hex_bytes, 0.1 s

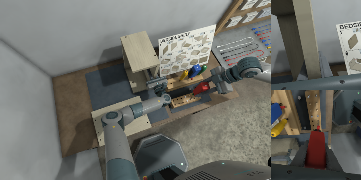R 351 715 258, -46 88 -9, 8 -5 -100, 42. L 92 779 467, -32 0 95, 95 0 32, 18. Base. Camera 1810, 0 94 35, 100 0 0

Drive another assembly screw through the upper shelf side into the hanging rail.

81181081A8198007FAC13800800800800800800FFF800800800
